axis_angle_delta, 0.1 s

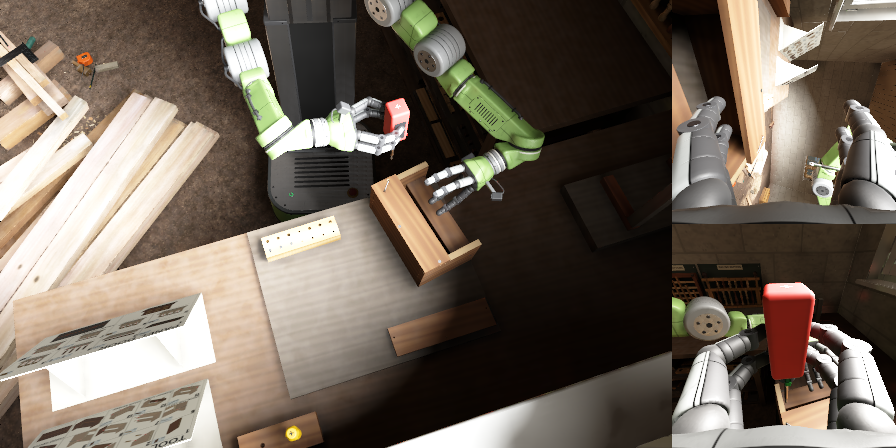R 454 194 1234, -20 97 -14, 98 20 2, 35, tips 18 -22 144, 18 28 147, -18 28 147, -18 -22 144. L 542 309 1035, 43 -87 -24, 11 -21 97, 126, tips 18 74 147, 18 -74 147, -18 -73 147, -18 74 147. Base. Camera 1091 74 2208, -38 -1 -92, 2 100 -2

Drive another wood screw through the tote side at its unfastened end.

right position: 0.1 -0.9 0.4; rotation: -0.06 0.06 -1.00 1.0; gripper: 2.0; thumb: 0.1 3.6 -2.1; index: 0.0 -5.5 -3.6; middle: 0.0 -5.4 -3.5; ring: 0.0 4.8 -3.1
left position: -0.1 -0.2 0.1; rotation: 0.94 0.04 -0.33 1.5; gripper: 12.4; thumb: 0.0 -0.9 0.0; index: 0.0 0.5 0.0; middle: 0.0 0.4 0.0; ring: 0.0 -0.5 0.0
base: 0.0 0.0 0.0
